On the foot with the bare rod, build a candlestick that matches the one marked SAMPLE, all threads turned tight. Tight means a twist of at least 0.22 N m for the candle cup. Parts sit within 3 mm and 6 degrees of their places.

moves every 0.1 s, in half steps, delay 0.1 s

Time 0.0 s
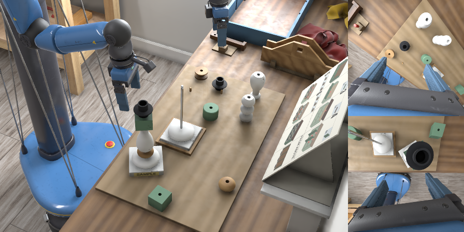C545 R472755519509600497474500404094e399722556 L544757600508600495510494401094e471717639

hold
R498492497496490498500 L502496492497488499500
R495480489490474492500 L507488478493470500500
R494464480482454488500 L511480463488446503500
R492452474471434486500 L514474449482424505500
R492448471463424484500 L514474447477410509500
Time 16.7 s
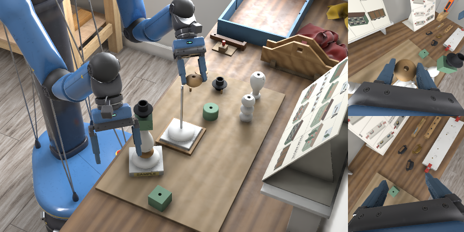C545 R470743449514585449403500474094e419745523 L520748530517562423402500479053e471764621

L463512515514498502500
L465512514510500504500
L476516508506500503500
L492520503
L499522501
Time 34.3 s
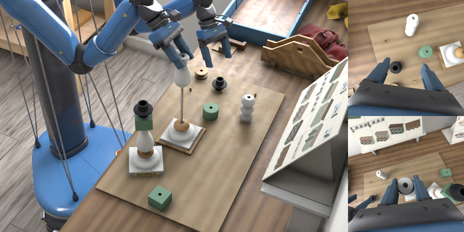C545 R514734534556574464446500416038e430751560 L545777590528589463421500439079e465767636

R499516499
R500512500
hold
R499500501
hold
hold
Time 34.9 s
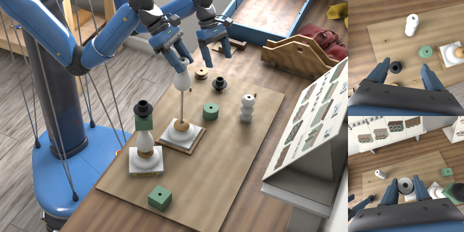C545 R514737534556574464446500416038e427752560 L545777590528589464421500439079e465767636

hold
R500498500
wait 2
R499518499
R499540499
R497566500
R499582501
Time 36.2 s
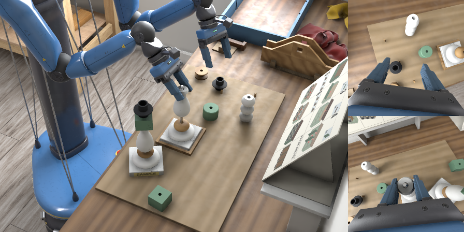C545 R514767534556574464446500416038e412760562 L545777590528589464421500439079e465767636

R497532500
R497520500
R500516500
R500508500
hold
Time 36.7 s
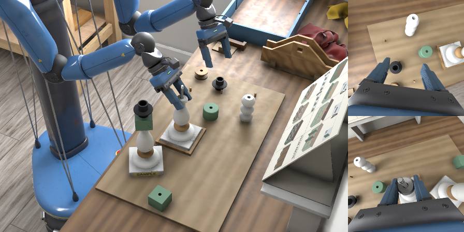C545 R514775534556574464446500416038e407762562 L545777590528589464421500439079e465767636

hold
R500498500500500500522
hold
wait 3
R499500501
R497498503
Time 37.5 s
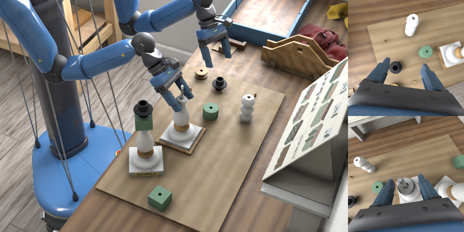C545 R514775534556574464446500416060e407762562 L545777590528589464421500439079e465767636

R492490506
R482480511
R475472515
R475468515
R490460508503502503500
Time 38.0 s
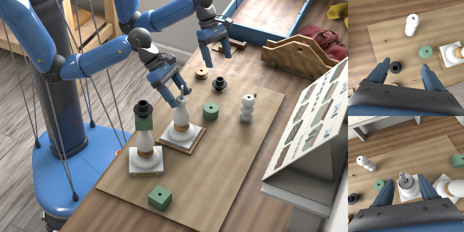C545 R510771536556574464446500416060e406763563 L545777590528589464421500439079e465767636

R511450497504506504519
R536448484507510507500
R550452472509512511500
R545460460509512511500
R527472449509514508500
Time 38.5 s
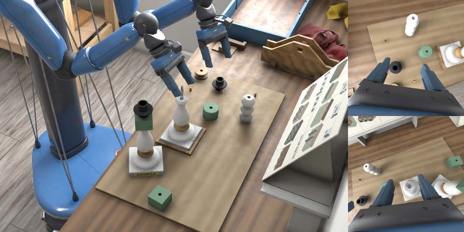C545 R515759534550579465441501419067e420757561 L545777590529589464421500439079e465767636

R508482437510514507500
R491490427512514508500
R476496413513516512500
R466502407515518513500
R460508404515516513500
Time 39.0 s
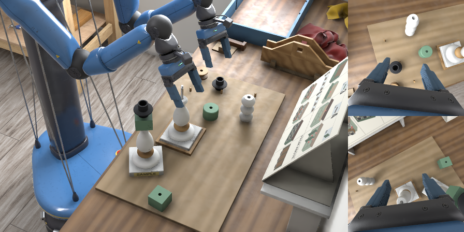C545 R517755518540586467431504427079e431749551 L545777590529589463421500439079e465767636

R454512405513514512500
R449512405511512512500
R447514406509512511500
R449518408508508510500
R450522409506506508500
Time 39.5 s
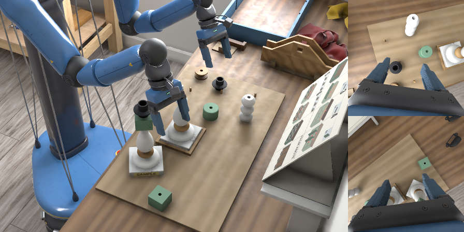C545 R504758489523594474421503439079e430745537 L545777590528589463421500439079e465767636

R450526412505504507500
R453530417505504507500
R461538435
R472542456500500503500
R485540481500500503500
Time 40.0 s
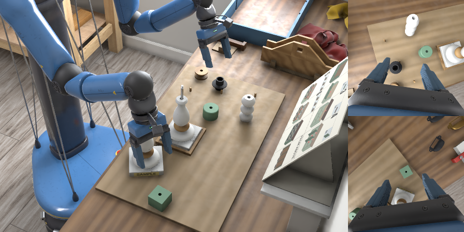C545 R492765468516596478418501442079e425743526 L545777590528589464421500439079e465767636

R496530499
R500518506
R500506503500500500500
hold
hold
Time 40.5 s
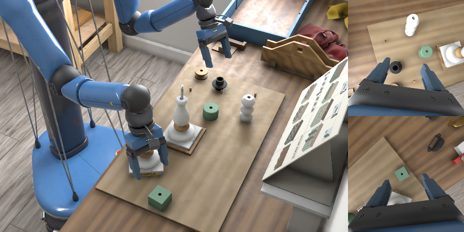C545 R489773464515597479418500442079e423744526 L545777590528589464421500439079e465767636

hold
B499495505
B496486513
B493476522
B491467529
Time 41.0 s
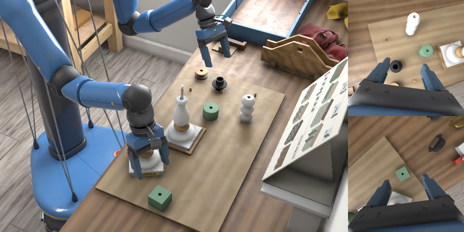C545 R490773465515597479419500441079e423744525 L544777592529589464422500437079e462767636

B490459536
B488454542
B487451545
B488450546
B488450546
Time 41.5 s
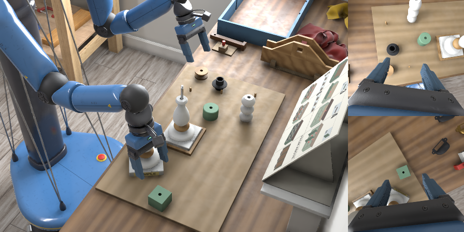C545 R490773466518597481427500431079e416744516 L528777599533589468430500428079e439767632

B488453543
B489458539
B491464533
B493472525
B495482517
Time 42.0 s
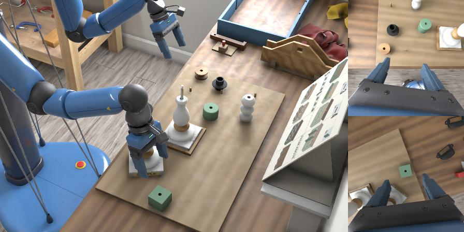C545 R491773468521597484439500420079e410744506 L507776605538589474443500418079e415767624

B497492509
hold
hold
hold
hold
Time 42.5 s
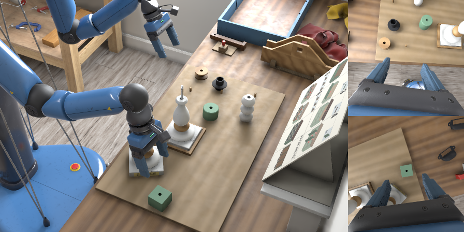C545 R492773469521597485443500418079e409744504 L501777607539589475447500415079e410767623

hold
R499516498
R502536499
R500558500
R498572501
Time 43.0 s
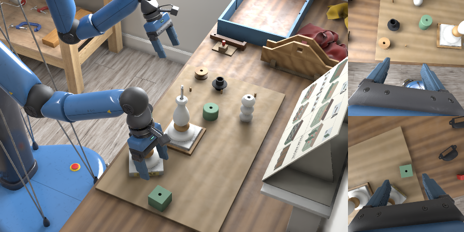C545 R492776468521597485443500418079e408745504 L501777606539589475447500415079e410767622

R494570501
R494556501
R497542499
R502532499
R504516498
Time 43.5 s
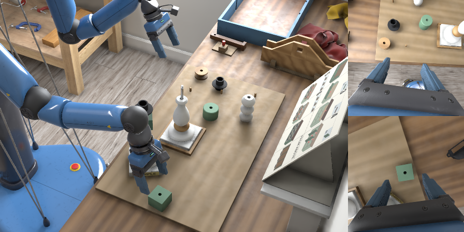C545 R491794469521597485443500418079e405748506 L501777606539589475447500415079e410767623

hold
hold
hold
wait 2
R501500502
R502500504
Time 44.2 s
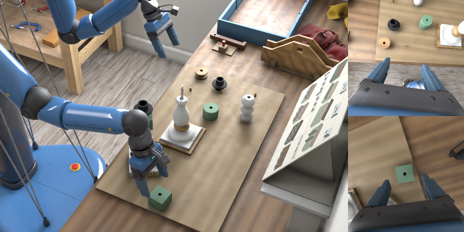C545 R491796468521597485443500418079e405748506 L501777606539589475447500415079e410767623

hold
hold
hold
R503512496
R506528494
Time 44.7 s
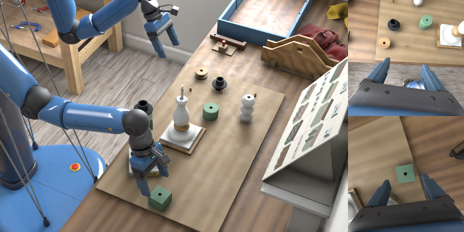C545 R492796469522597485443500418079e405748506 L501777606539589475447500415079e410767623

R510546493
R512556493
R512550493
R508540494500500500460
R504528495500500500460
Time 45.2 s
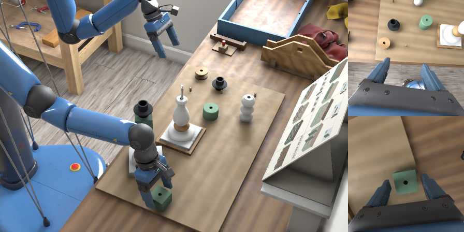C545 R494808467521597485443500418079e408745504 L501777606539589475447500415079e410767623

R504520498500500500460
R502512499
R502504499499500498460
R500498500499500498460
R500498500500500500490
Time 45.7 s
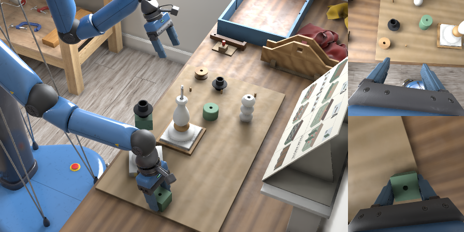C545 R495813466521597485443500418056e409743504 L501777606539589475447500415079e410767623

R500500500500500500490
R500498500500500500490
hold
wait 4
R500486500 L508502498501500502500
R500470500 L517506498502500504500
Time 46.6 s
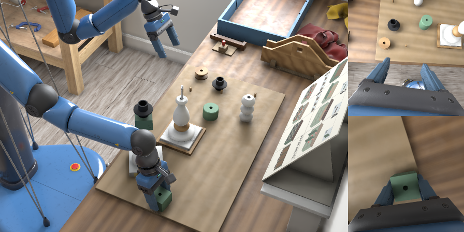C545 R495813466521597485443500418056e409743504 L501777606539589475447500415079e410767623

R500460500 L529512496503500505500
R501456502 L542518494505498509500
R504446507 L554520492508498511500
R511432512 L561522491509498513500
R521418523499498498500 L561524491509498518500
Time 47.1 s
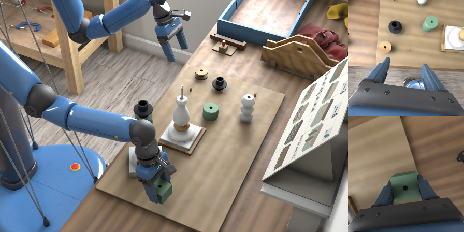C545 R496804466521597485443500418056e409744504 L509780605534592479447500415079e421764621

R529408532499496498500 L561526491512498519479
R533406537499496498500 L561524491511498517500
R534408539499496498500 L561524491511498517500
R528420540499496498500 L562524492512498519500
R522432542499496498500 L562522490511498517500
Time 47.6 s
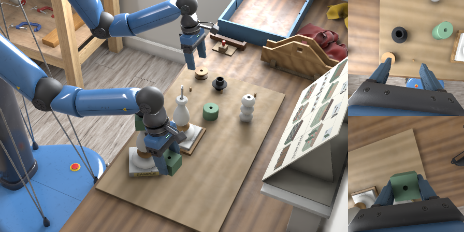C545 R503778475524596485445500416056e415739507 L528788602517598490449500414065e443756617

R516438552498494496500 L561520491510498515500
R511442564498494496500 L554520492507498514500
R505446574498494496500 L548516493505500509500
R500452581 L538512496505500504500
R493460590499496498500 L528510497504500503500
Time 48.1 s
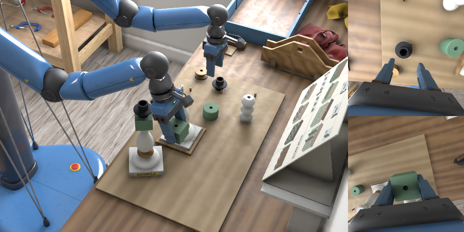C545 R508761491527595485450500414056e419737514 L544794599502600498450500413058e464740613

R489464594498494496500 L517506498501500502500
R484470599498494496500 L508502498
R483476600499494498500
R483482595499494498500
R483486584
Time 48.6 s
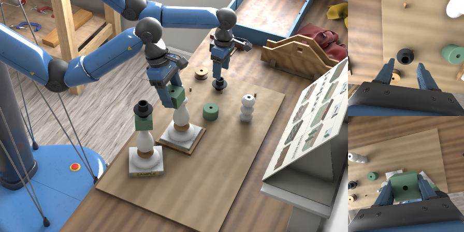C545 R505752514531594484453500411056e419739526 L548796599500600500450500413058e469733612

R485490562499498498500
R492494540
R496498518
hold
hold
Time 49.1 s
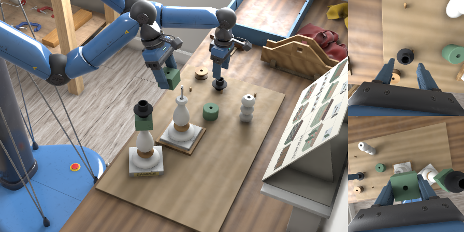C545 R502750532532593484456500410056e417740534 L548796599500600500450500413058e469734612

hold
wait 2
L498498501
hold
hold
R511500503502500504500
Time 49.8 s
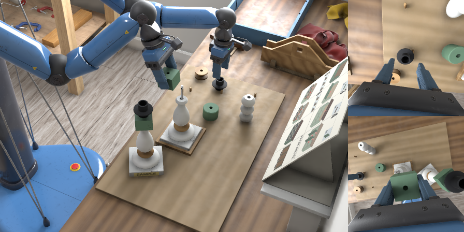C545 R502750532532593484456500410056e417740533 L548796599500600500450500413058e469734612

R525502509504500507500
R538502512506500511500 L501498502
R542506512507500512500
R534508509505500509500
R522508507
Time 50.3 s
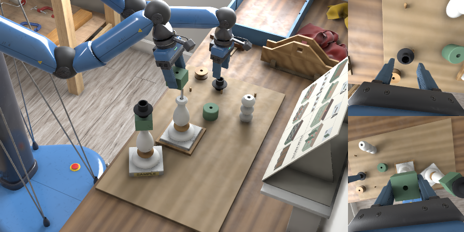C545 R509751534524596488456500410056e424731534 L548796599500600500450500413058e469734612

R508512502
R498516501500498500500 L497498499
R498516501
R500516500
hold
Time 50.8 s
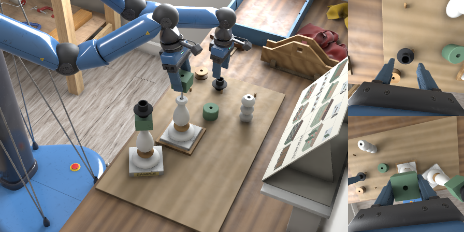C545 R512755535523597489456500410056e426730534 L548796599500600500450500413058e469734612

hold
hold
R498498501
hold
hold
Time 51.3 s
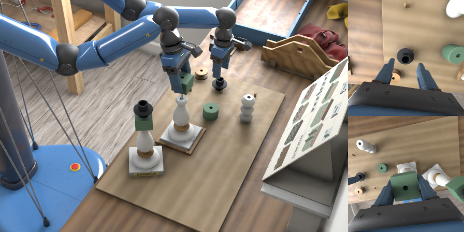C545 R512756535523597489456500410056e425730534 L548796599500600500450500413058e469734612

R500512500
R500528500
R498536501
R498536501
R497530499
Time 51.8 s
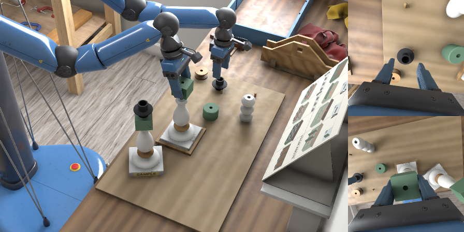C545 R512763535523597489456500410056e424732534 L548796599500600500450500413058e469734612

R500520500
R500512500
R498510501
R498506501
R500502500
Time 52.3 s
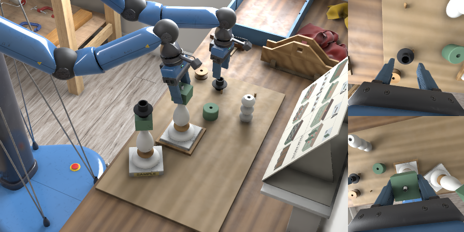C545 R512768535523597489456500410056e422734533 L548796599500600500450500413058e469734612

hold
hold
R497500499500500500518
hold
hold
R500498500
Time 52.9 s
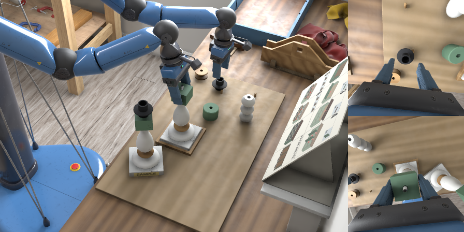C545 R512768535523597489456500410066e422734533 L548796599500600500450500413058e469734612

hold
hold
R498498501 L500502500
R493486504 L500516500
R488474507 L498530501
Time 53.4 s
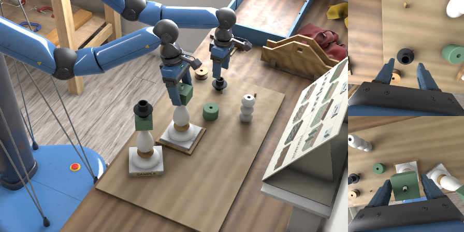C545 R512767535523597489456500410074e422734533 L548796599500600500450500413058e469734612

R484466508 L499542503
R480458509 L499546503500500500460
R479440511499502494500 L500538500500500500460
R477422512499502485500 L500526500500500500460
R477406512498502474500 L500512500500500500460
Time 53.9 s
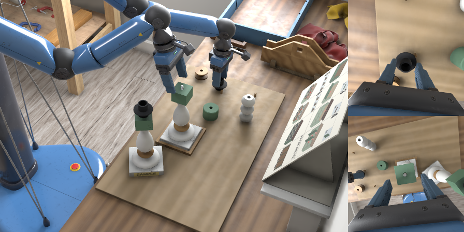C545 R507755538527596488456501410074e421735535 L548807599499600500450500413041e471732612

R479400511495502464500 L498502501500500500467
R483414507496502466500
R487430498496502471500
R490448481496502475500
R488462461497504477500
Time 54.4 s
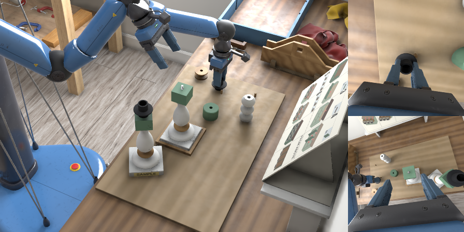C545 R502733539551585485456510411074e416740538 L548808599499600500450500413029e471731611

R488478439498506479500
R488492422498506479500
R487506407498508483500
R486518397497512490500
R486528392498516501500
